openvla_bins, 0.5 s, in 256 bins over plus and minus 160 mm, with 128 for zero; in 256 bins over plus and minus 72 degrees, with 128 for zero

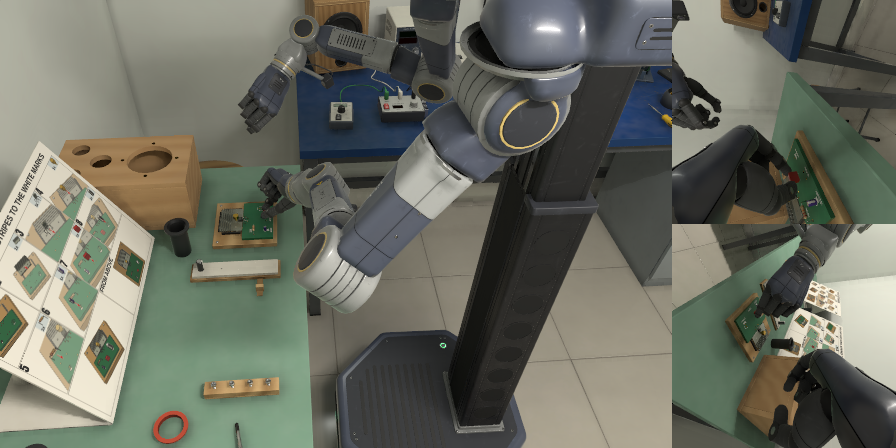R -199 -224 1255, -69 52 51, -1 69 -72, 9, tips 18 30 107, 18 64 108, 7 43 74, -10 40 66, -22 39 60. L -151 -32 1198, -67 54 51, 5 72 -69, 2, tips 15 -34 124, 16 -57 126, 7 -45 62, -10 -43 56, -22 -42 51. Base. Camera 855, 1 -72 -69

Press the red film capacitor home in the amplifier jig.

128 128 128 128 128 128 23 128 128 128 128 128 128 128 128 128 128 128 128 128 128 128 127 129 130 127 129 125 0 128 128 128 128 128 128 128 128 128 128 128 128 128 128 128 128 128 128
